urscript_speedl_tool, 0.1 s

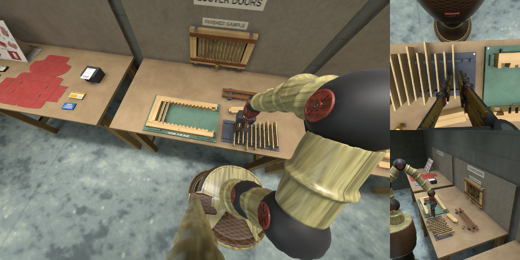R 270 761 345, -2 100 0, -98 -2 18, 16. Base. Head 11 66. Camera 847, 0 91 41, 100 0 0

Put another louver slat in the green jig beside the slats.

speedl(in_tool([-0.001, -0.003, 0.035, 0.00, 0.00, 0.00]), a=5)
rq_move(224)
set_base([0.000, 0.000, 0.00])
set_head([0.00, 0.00])
